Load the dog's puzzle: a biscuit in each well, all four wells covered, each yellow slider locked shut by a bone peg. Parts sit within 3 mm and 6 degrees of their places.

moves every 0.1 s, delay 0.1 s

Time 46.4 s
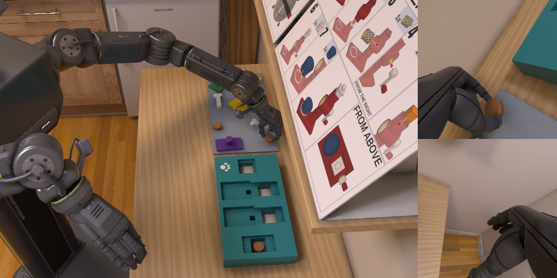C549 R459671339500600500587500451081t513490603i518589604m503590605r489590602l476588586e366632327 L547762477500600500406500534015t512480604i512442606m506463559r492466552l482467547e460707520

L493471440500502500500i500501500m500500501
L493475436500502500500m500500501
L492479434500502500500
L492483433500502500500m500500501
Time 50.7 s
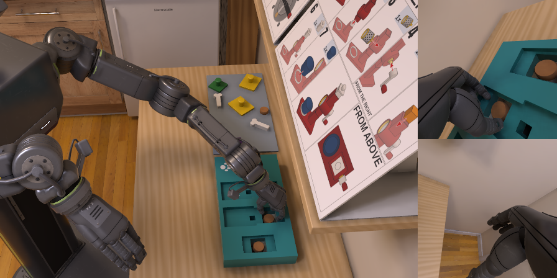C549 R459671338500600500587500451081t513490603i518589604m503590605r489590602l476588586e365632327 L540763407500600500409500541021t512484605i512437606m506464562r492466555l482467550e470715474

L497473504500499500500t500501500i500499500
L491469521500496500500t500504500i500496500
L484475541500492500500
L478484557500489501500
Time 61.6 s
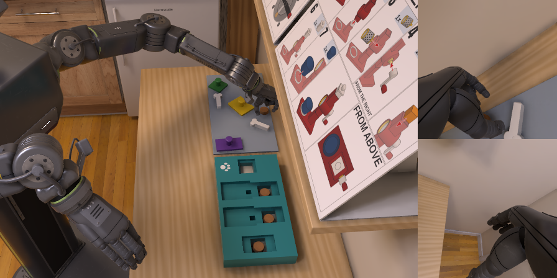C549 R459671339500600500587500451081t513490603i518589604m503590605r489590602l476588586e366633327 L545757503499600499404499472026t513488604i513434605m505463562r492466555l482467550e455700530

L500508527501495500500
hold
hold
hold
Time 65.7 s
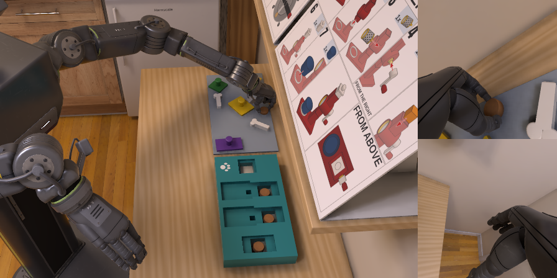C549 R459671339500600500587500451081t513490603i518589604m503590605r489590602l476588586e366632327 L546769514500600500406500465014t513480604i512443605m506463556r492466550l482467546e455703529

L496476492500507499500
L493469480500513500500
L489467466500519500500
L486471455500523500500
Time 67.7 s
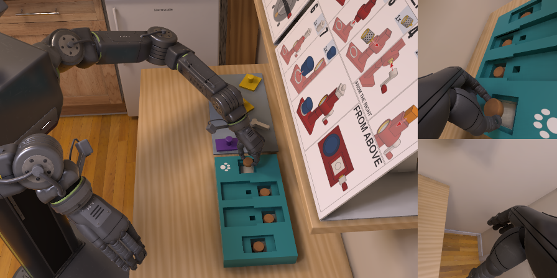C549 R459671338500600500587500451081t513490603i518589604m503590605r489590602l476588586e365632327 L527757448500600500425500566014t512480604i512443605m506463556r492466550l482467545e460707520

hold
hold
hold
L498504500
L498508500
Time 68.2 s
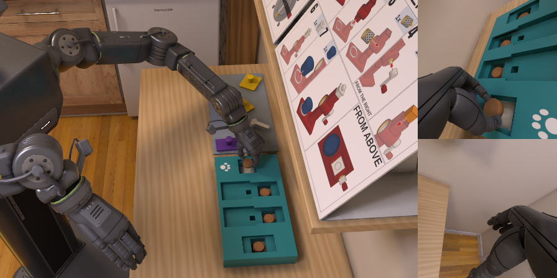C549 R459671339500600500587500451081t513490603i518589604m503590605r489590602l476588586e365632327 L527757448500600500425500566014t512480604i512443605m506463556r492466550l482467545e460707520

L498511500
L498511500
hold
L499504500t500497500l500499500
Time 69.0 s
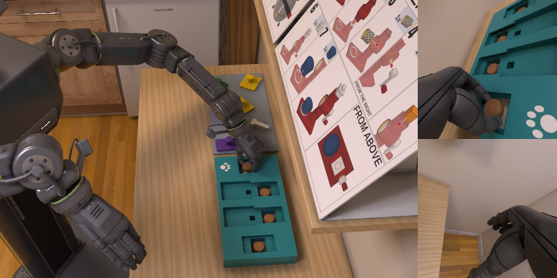C549 R459671339500600500587500451081t513490603i518589604m503590605r489590602l476588586e365632327 L527762448500600500425500566015t512481604i512442605m506463556r492466550l482467546e460708519

hold
Li500498500m500500501r500500501l500500501
Lt500501500i500498500m500500504r500501502
Li500498500m500500505r500501503
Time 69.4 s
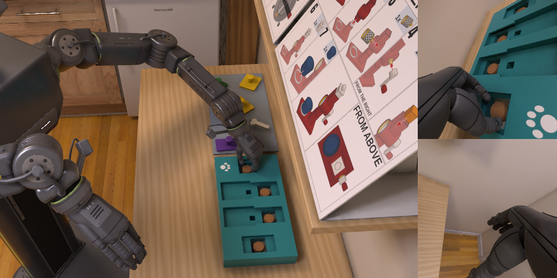C549 R459671339500600500587500451081t513490603i518589604m503590605r489590602l476588586e365632327 L527762448500600500425500566018t512482604i512440605m506463557r492466551l482467546e460708519

Lt500501500l500500501
Lm500500503r500500502l500500501
Lr500500502
Ll501500501
Lr500500502l501500503
hold
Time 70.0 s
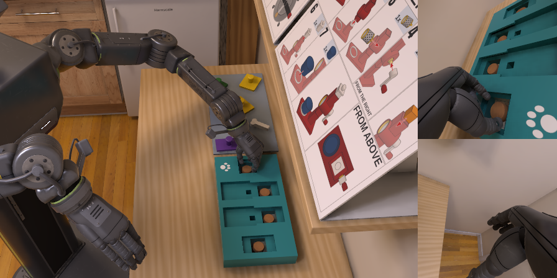C549 R459671339500600500587500451081t513490603i518589604m503590605r489590602l476588586e365632327 L527761448500600500425500566019t512483604i512438605m506464562r492467554l482467548e460708519

L498497501500501500500
L498489503
L496479507500503500500t500502500i500498500
L490475520500507500500
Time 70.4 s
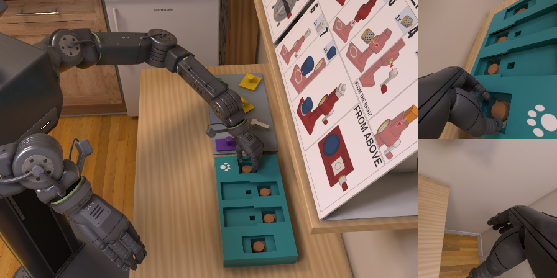C549 R459671338500600500587500451081t513490603i518589604m503590605r489590602l476588586e365632327 L527759449500600500426500567020t512483604i512438605m506464562r492467556l482467550e460707520

L483477535500511500500
L478483548500514500500
L475490554500515501500
L475499555500516501500
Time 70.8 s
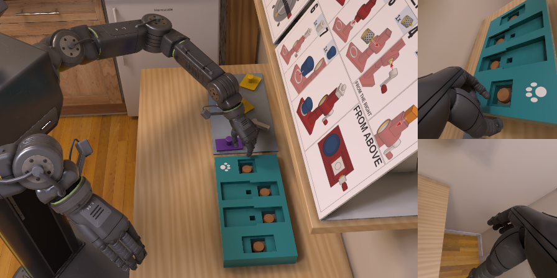C549 R459671339500600500587500451081t513490603i518589604m503590605r489590602l476588586e365632327 L522754459501600500433500575022t512485604i512436605m506463562r492467556l482467550e456701528

L477507551500515501500
L482513539500512500500
L487516527500509500500
L493512515500506500500
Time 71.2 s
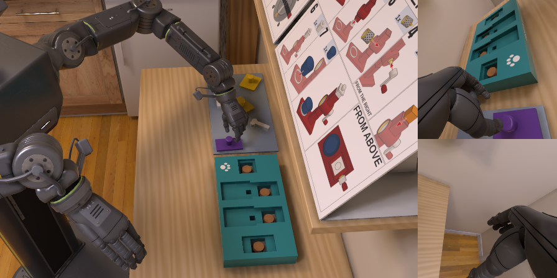C549 R459671339500600500587500451081t513490603i518589604m503590605r489590602l476588586e366633327 L515757475500600500447500585022t512485604i512436605m506463562r492467556l482467550e449689539

L496507507
hold
hold
hold
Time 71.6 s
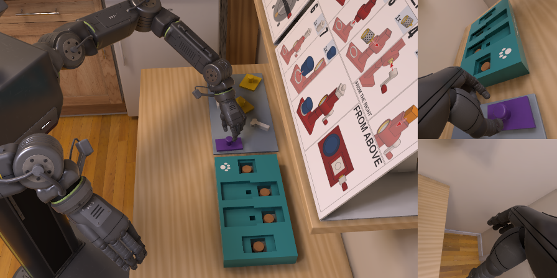C549 R459671339500600500587500451081t513490603i518589604m503590605r489590602l476588586e366632327 L514759477500600500449500586022t512485604i512436605m506463562r492467556l482467550e448689539

hold
L498508500
L498517499
L498523499
L498523499
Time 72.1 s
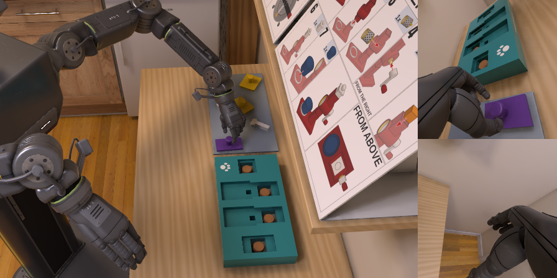C549 R459671339500600500587500451081t513490603i518589604m503590605r489590602l476588586e366632327 L514763477500600500449500586022t512485604i512436605m506463562r492467556l482467550e449691538

L499517500
hold
hold
Lt500497500i500502500
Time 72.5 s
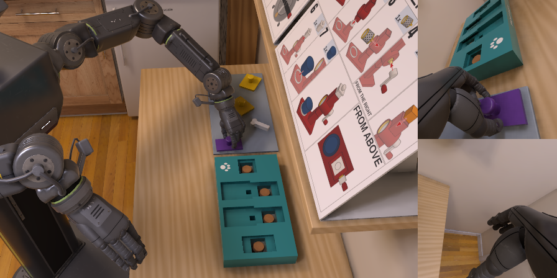C549 R459671339500600500587500451081t513490603i518589604m503590605r489590602l476588586e366632327 L514767477500600500449500586022t512485604i512436605m506463562r492467556l482467550e449694538

Lt500492500i500508500
Lt500494500
Lt501495500i501505500m500500499r500499499l500500499
Lt501500500i500501500m499500500r500499500l500501500
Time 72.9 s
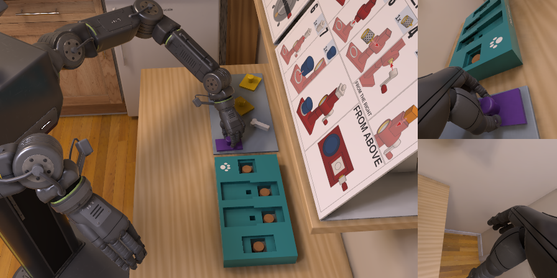C549 R459671339500600500587500451081t513490603i518589604m503590605r489590602l476588586e366632327 L514767477500600500449500586013t512479604i512443605m506463562r492467556l482467550e449694538

Lt500497500i500504500l500501500
Lm500500501l500500501
Lt500497500i500504500l500499500
Li500501500
Lt501496499i501504499m500500499r500500499l500500499
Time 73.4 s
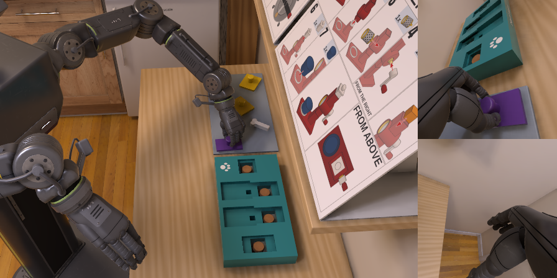C549 R459671339500600500587500451081t513490603i518589604m503590605r489590602l476588586e366632327 L514767477500600500449500586007t513475604i513447605m505464562r492466555l482467550e449694538

Lt501495499i501506499m500500497r500500497l500500498
hold
Lm500500497l501500498
Lt500495499m500500497r500500498l501500498
Lt500494499i501505498r500500498
Lm500500498r500500498l500500498
hold
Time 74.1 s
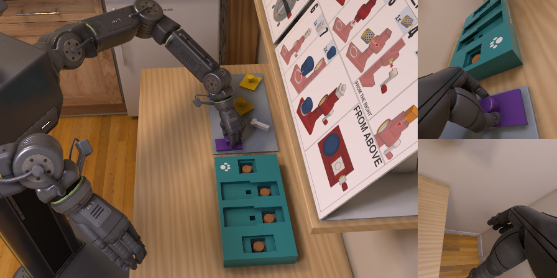C549 R459671339500600500587500451081t513490603i518589604m503590605r489590602l476588586e366632327 L514767477500600500449500586007t513475604i513448605m506463558r492466552l483467547e449694538

L498496500
L499485499i500506499m500500499r499499499l500499499
L500472495
L502463479
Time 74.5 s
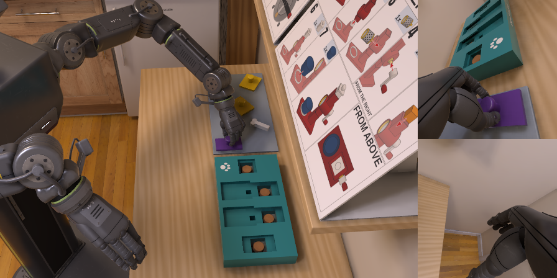C549 R459671339500600500587500451081t513490603i518589604m503590605r489590602l476588586e366632327 L514766477500600500449500586006t513475604i513448605m506463556r492466550l482467546e449693538

L505460461
L508464444500501500500
L511470435t501495499i501505498e526527467
L511476430t501496499
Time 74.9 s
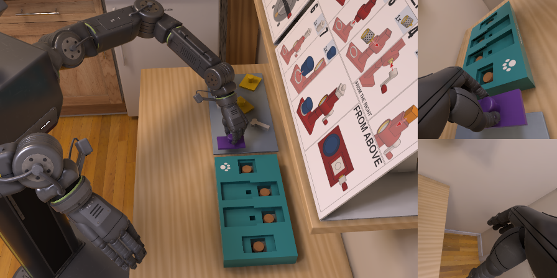C549 R459671339500600500587500451081t513490603i518589604m503590605r489590602l476588586e366632327 L516755467500600500449500586006t513475604i513448606m506463556r491465550l482466545e451694535

L512480428m500500501
L511484427499501499500t500495499
L511487426
L511490426m500499500
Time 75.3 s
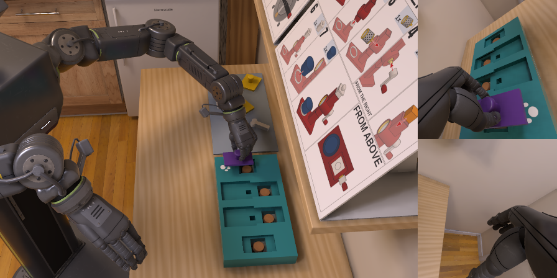C549 R459671339500600500587500451081t513490603i518589604m503590605r489590602l476588586e366632327 L520749445499600500450499587006t513475604i513448605m506463556r491465550l482466545e461703522

L511492425500501499500i501506499
L511495425m500500499
L511497425
L511500426500501499500
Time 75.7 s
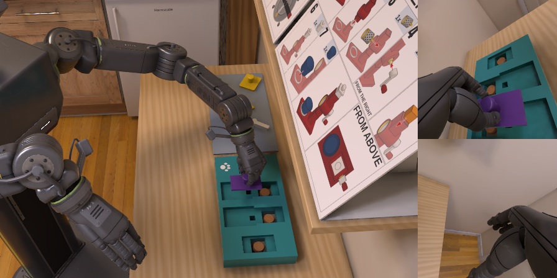C549 R459671338500600500587500451081t513490603i518589604m503590605r489590602l476588586e365632327 L524746422499600500451500587007t513475604i513448605m506463556r491465550l482466545e469708502

L511504427
L510510429i500505499
L509517434500501499500t501496499i500504499m500500501
L506522449r500500501l500500501
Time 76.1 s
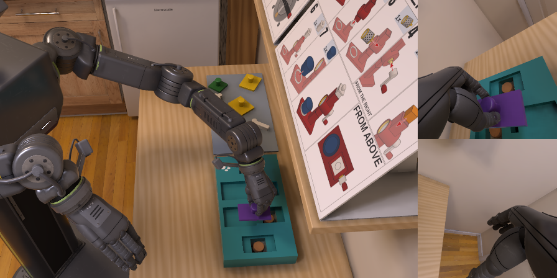C549 R459671338500600500587500451081t513490603i518589604m503590605r489590602l476588586e365632327 L529748396499600500452499588006t513475604i513448606m506463556r491465550l482466545e473708472

L504524466t501497499i500503499m500500502
L501519483t500498499i500502499r500501502l500500502
L500512494m500500502
Lt501496499i501505498
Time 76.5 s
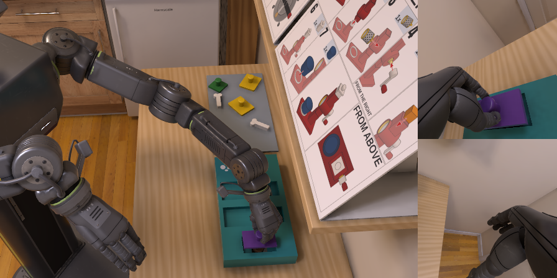C549 R459671338500600500587500451081t513490603i518589604m503590605r489590602l476588586e365632327 L531754384499600501453499588007t513475604i513447606m506463557r491465551l482466546e471707461

Lt501495499i501506498l501500500
Lm500500499r500499499l501500499
Lt500494499m500500498r500499498
Ll500500498
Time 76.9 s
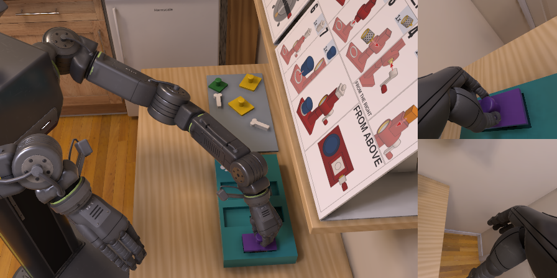C549 R459671338500600500587500451081t513490603i518589604m503590605r489590602l476588586e365632327 L531755384500600500452500588006t513475604i513448605m506463558r491465551l482466547e471708460

hold
L499499502
L499499503
hold
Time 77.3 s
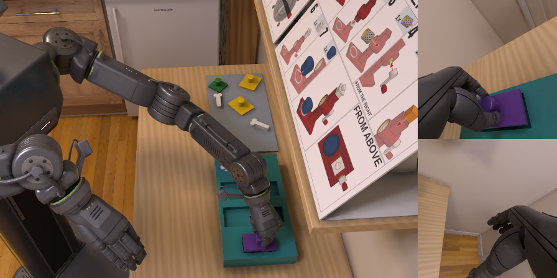C549 R459671338500600500587500451081t513490603i518589604m503590605r489590602l476588586e365632327 L531755384500600500452500588006t513475604i513448605m506463556r491465550l482466545e471708460

hold
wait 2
L499501502499500500500
L499503502
L498505502
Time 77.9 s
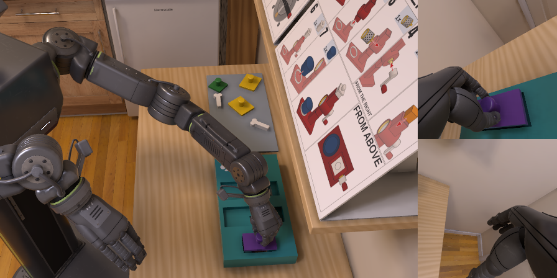C549 R459671338500600500587500451081t513490603i518589604m503590605r489590602l476588586e365632327 L531756385500600500452500588006t513475604i513448605m506463556r491465550l482466545e471708461

L498506502
L498506501
L499506501
L499506501
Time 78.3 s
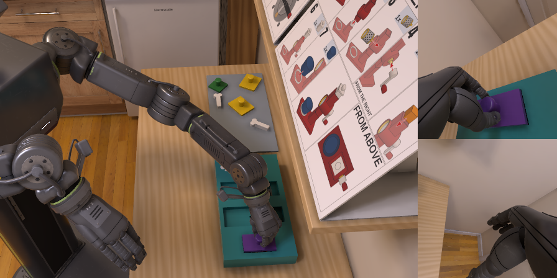C549 R459671338500600500587500451081t513490603i518589604m503590605r489590602l476588586e365632327 L531758385500600499452500588006t513475604i513448605m506463556r491465550l482466545e470709461

L499505501
hold
hold
hold
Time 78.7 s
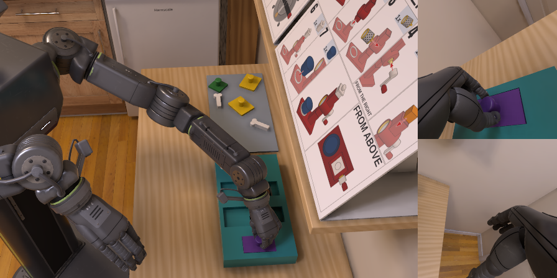C549 R459671338500600500587500451081t513490603i518589604m503590605r489590602l476588586e365632327 L531760385500600499452500588006t513475604i513448605m506463556r491465550l482466545e470710460

Lt500496499i500504499m500500499
Lt500499500i500501500m500500499
Lt500501500i500499500m500500501
Lt500501500i500499500m500500501
Lt500502500i500498500
Lt500503500i500497500
Lt500506500i500494500m500500501r500500501l500500501
Lt500506500i500493500m500500502r500501502l500501503
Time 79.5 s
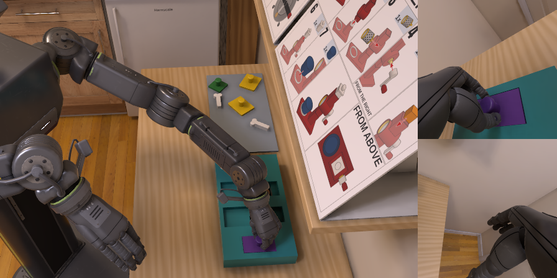C549 R459671338500600500587500451081t513490603i518589604m503590605r489590602l476588586e365632327 L531760385500600499452500588011t513478604i513445605m506463557r491465550l482466545e470710460

Lt500505500m499500504r500501504
Lm499500504r500501504l501501503
hold
Lm500500502r500500502
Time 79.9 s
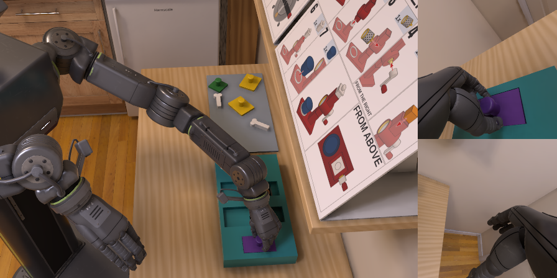C549 R459671338500600500587500451081t513490603i518589604m503590605r489590602l476588586e365632327 L531760385500600499452500588019t513483604i513438605m505464561r492466554l482467548e470710460

Ll500500501
hold
Ll500500501
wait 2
L498485501
L498472503
L498461515e510488522
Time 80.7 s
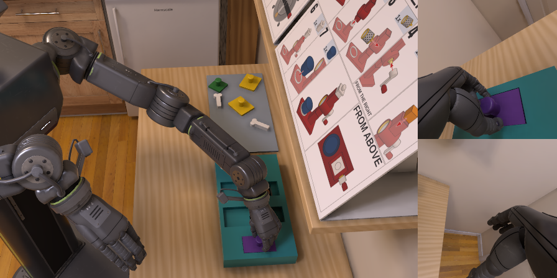C549 R459671338500600500587500451081t513490603i518589604m503590605r489590602l476588586e365632327 L531758385500600499452501588020t513483604i513438605m505464562r492466555l482467550e470709461

L498459529500502500500t500502500i500498500
L497467547500503500500
L497478561500504500500
L496488570500505500500
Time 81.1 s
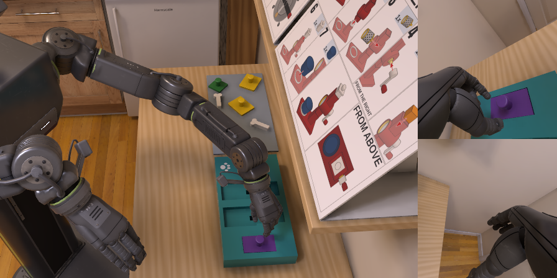C549 R459671338500600500587500451081t513490603i518589604m503590605r489590602l476588586e365632327 L531747391501600499453501588022t512485604i513437605m505464562r492466555l482467550e473707470

L496494573500505501500
L496498574500505501500
L496501574500505501500
L496502574501505501500
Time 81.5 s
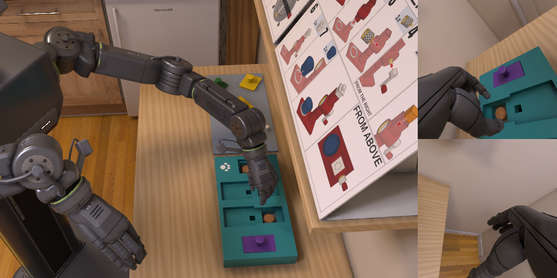C549 R459671339500600500587500451081t513490603i518589604m503590605r489590602l476588586e365632327 L530744413501600499458501591023t512485604i513436605m505464562r492466555l482467550e472708491

L496503574501505501500e485492553
L497504574500505500500e483490551
L497505574500505500500
L497506574500505500500
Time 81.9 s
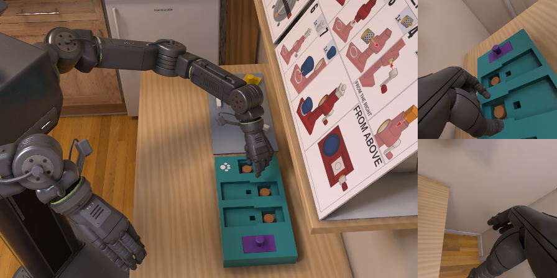C549 R459671338500600500587500451081t513490603i518589604m503590605r489590602l476588586e365632327 L529745436500600499463501593023t512485604i513436605m505464562r492466555l482467550e467706509

L496506574501505500500
L496507573501505500500
L496507573501505501500
L496508572500505501500
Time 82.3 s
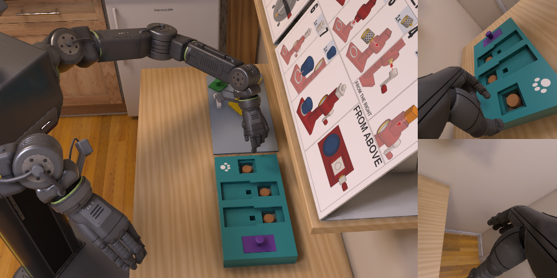C549 R459671339500600500587500451081t513490603i518589604m503590605r489590602l476588586e365632327 L528748460501600499468501595023t512485604i513436605m505464562r492466555l482467550e460702523

L497508572500504500500
L497508572500504500500
L497509572501504500500
L496510572501505500500
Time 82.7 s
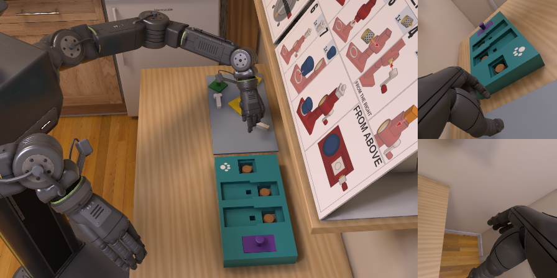C549 R459671339500600500587500451081t513490603i518589604m503590605r489590602l476588586e366632327 L528751482500600499473501596023t512485604i513436605m505464562r492466555l482467550e455698531

L496510571501505500500
L496511569501505500500
L496512565501504500500
L496513554501504500500
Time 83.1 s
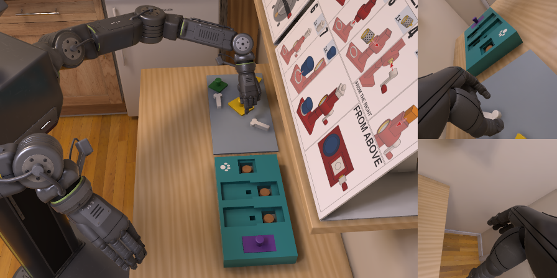C549 R459671339500600500587500451081t513490603i518589604m503590605r489590602l476588586e366632327 L527754505500600499478501597023t512485604i513436605m505464562r492466555l482467550e452697534

L496512541
L497509525
hold
hold
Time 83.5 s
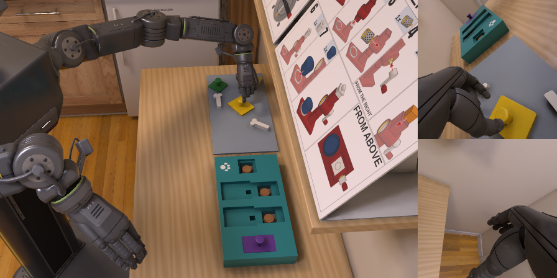C549 R459671339500600500587500451081t513490603i518589604m503590605r489590602l476588586e366632327 L526758520500600499481501598023t512485604i513436605m505464562r492466555l482467550e454699532

hold
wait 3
L498499499
L498499498
hold
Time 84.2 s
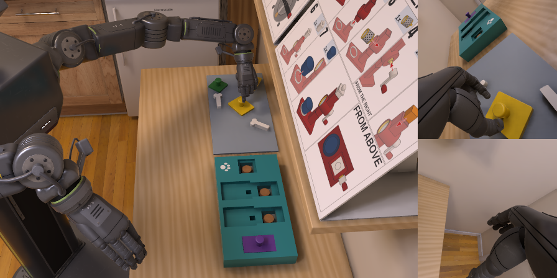C549 R459671339500600500587500451081t513490603i518589604m503590605r489590602l476588586e366632327 L526759521500600500481500598023t512485604i513436605m505464562r492466555l482467550e454699531

L498498498
hold
hold
hold
L498508499
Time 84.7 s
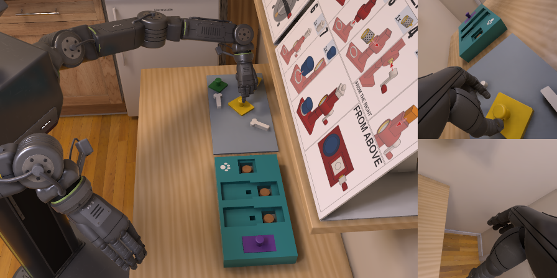C549 R459671339500600500587500451081t513490603i518589604m503590605r489590602l476588586e366632327 L526759521500600500481500598023t512485604i513436605m505464562r492466555l482467550e454699531

L498517499
L498523499
L498523499
L498516499
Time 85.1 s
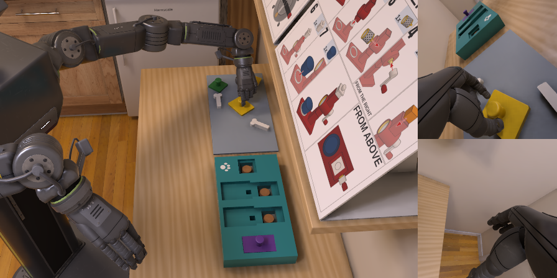C549 R459671339500600500587500451081t513490603i518589604m503590605r489590602l476588586e366632327 L526764521500600500481500598023t512485604i513436605m505464562r492466555l482467550e455702529

hold
hold
Lt500497500i500503500
Lt500491500i500508500
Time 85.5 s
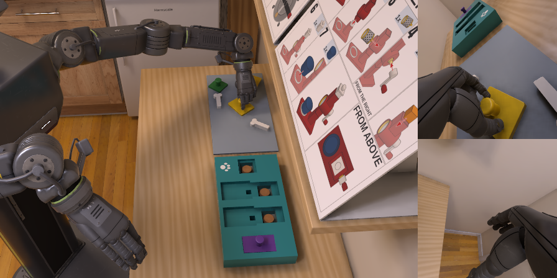C549 R459671339500600500587500451081t513490603i518589604m503590605r489590602l476588586e366632327 L526767521500600500481500598023t512485604i513436605m505464562r492466555l482467550e456704528

Lt500495500i500506500
Lt500494499i500505499m500500499r500500499l500500499
Lt500499500i500502500m500500501r500501500l500499500
Lt500497500i500504500r500500501
Lt500497500m500500501r500500501l500500501
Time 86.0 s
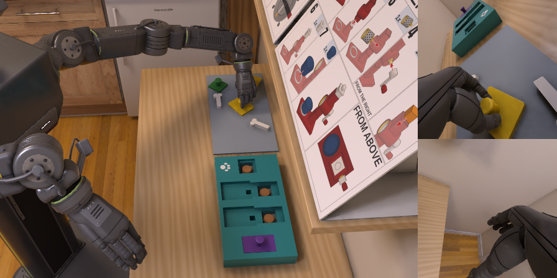C549 R459671339500600500587500451081t513490603i518589604m503590605r489590602l476588586e366632327 L526767521500600500481500598012t513478604i513443605m505464562r492467555l482467550e456704527

Lt500496500i500504500
Lt500498500m500500499r500500499
Lt500495499i500506499m500500498r500500498l501500498
Lm500500497r500500497
Lt501494498i501506498m500500497
Lm500500497r500500498l500500498
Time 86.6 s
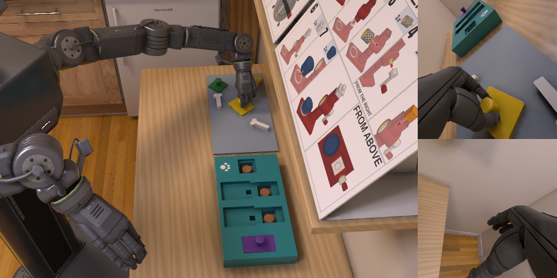C549 R459671339500600500587500451081t513490603i518589604m503590605r489590602l476588586e366632327 L526767521500600500481500598007t513475604i513448605m505464561r492466554l482467549e456704527

Lm500500497r500500498l500500498
Lt500494499r500500498
Lm500500498r500499498l500499498
hold
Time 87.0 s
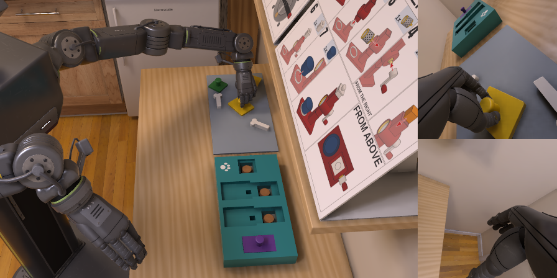C549 R459671339500600500587500451081t513490603i518589604m503590605r489590602l476588586e366632327 L526767521500600500481500598006t513475604i513448605m505463557r492467552l482467547e456704527

L499497499
L499487495499498500500e497492507
L498476488499496500500e491484517
L497469473499492501500e485477524
